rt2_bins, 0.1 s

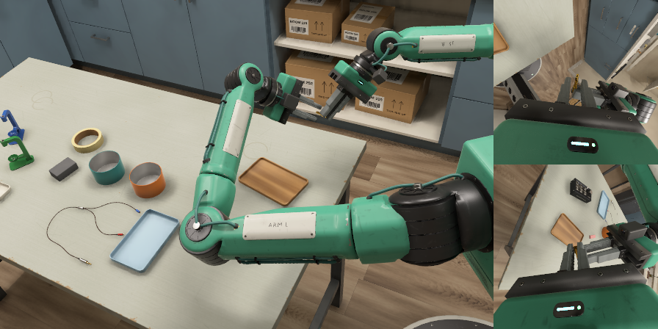R 521 268 203, -19 72 -67, 6 69 73, 7. L 543 297 199, -2 -79 -61, 41 -56 72, 20. Camera -377 580 968, 71 -7 -70, -20 -97 -10

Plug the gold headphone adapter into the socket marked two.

0 129 125 131 128 130 126 255 127 132 130 129 129 129 209
